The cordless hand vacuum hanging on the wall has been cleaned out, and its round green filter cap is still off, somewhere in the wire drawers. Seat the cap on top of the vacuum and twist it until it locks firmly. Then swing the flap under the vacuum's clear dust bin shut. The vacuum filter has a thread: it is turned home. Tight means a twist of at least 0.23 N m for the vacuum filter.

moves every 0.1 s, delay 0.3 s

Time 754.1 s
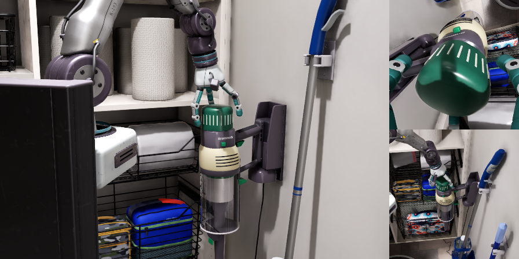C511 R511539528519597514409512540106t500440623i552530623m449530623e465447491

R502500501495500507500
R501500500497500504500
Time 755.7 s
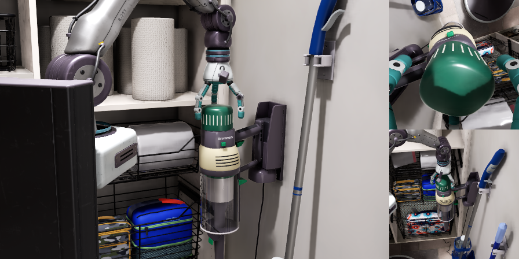C511 R512539528502600501408501540106t500441623i552530623m449530623e472453497

hold
hold
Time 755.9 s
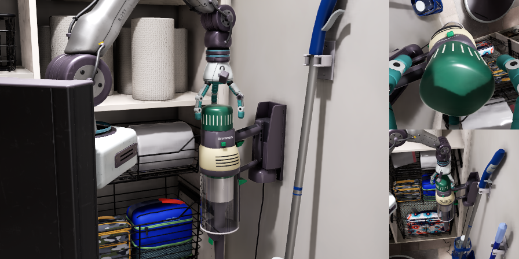C511 R512539528502600501408501540106t500441623i552530623m449530623e472453497

hold
R499501499t500504500i496498500m504498500
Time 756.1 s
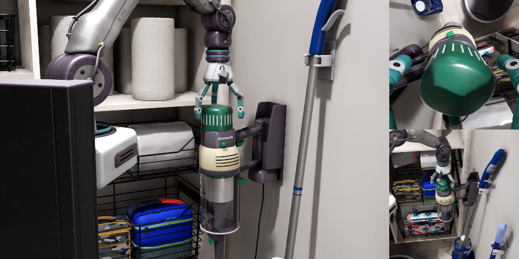C511 R512539528502600501408501540106t500441623i552530623m449530623e472453497

R498502498
R498502498t500504500i496498500m504498500
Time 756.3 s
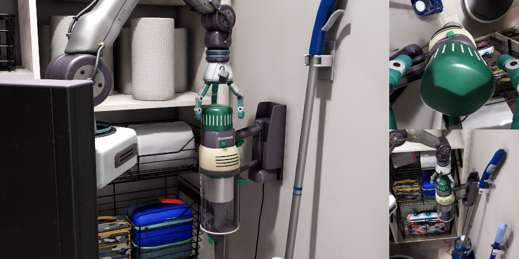C511 R512539528502600501408501540106t500441623i552530623m449530623e472453497

R499502498t500503500i496497500m504498500
Ri496497500m504498500
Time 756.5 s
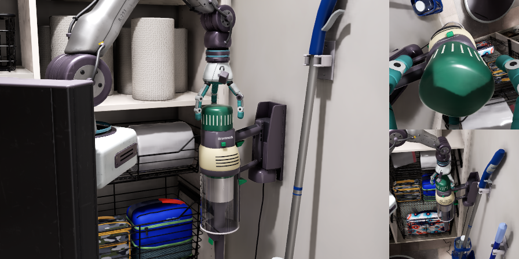C511 R512539528502600501408501540102t500442623i550529623m450529623e472453497

Rt500502500i496497500m504498500
Rt500503500i496497500m504498500
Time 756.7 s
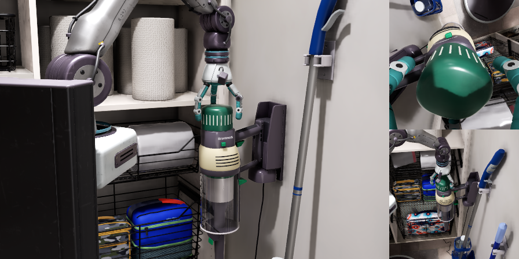C511 R511540527502600501408501540096t500445623i547527623m453527623e472453497

Rt500503500i495497500m504498500
Rt500503500m504498500
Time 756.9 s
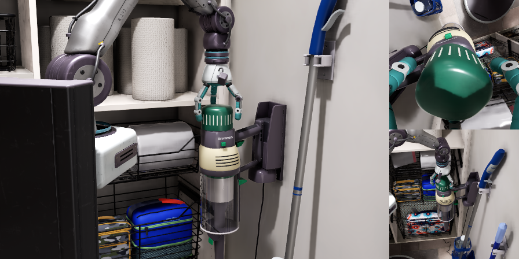C511 R511540527502600501408501540093t500446623i545526623m455526623e472453497

Rt500503500i495497500m504498500
Rt500504500i495497500m504498500
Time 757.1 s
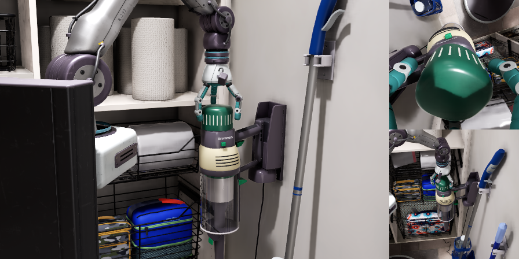C511 R512540527502600501408501540088t500448623i543525623m457525623e472453497

Rt500504500m504498500
Rt500504500i500500501m504498500
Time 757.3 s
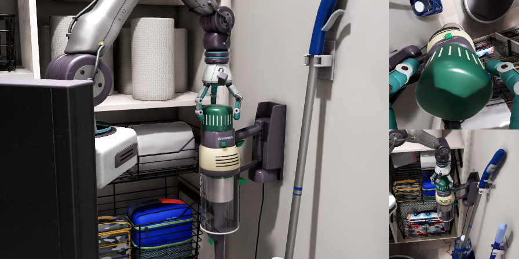C511 R511540527502600501408501540083t500449623i540523623m459524623e472453497

R500500500t500504500i501500500m504498500
Rm501500500
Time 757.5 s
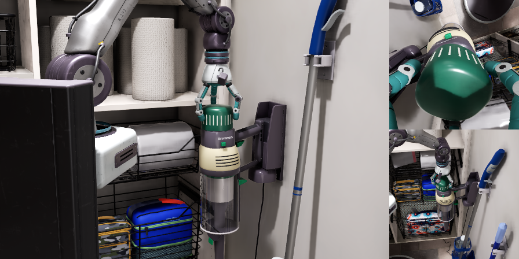C511 R511540527502600501408501540079t500452623i539522623m461523623e472453497

Rt500499500
Rt500503500i495497500m505497500
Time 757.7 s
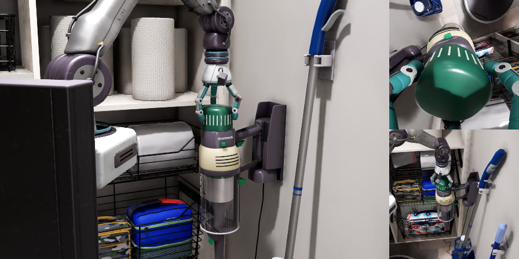C511 R511540527502600501408501540076t500454623i539523623m463522623e472453497

Rt500507500i490494500m510494499
Rt500510499i487492499m514492498
